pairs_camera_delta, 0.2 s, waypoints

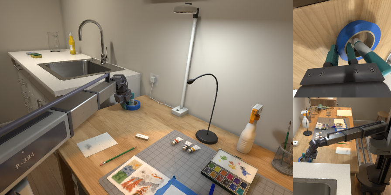R -130 50 1056, 15 80 57, 70 -50 52, 25. Camera 502, 5 -91 -40

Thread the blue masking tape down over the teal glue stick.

position x=+0 y=+1 z=+0 rotation rx=+0.1 ry=+0.0 rz=-0.1 grip=+10
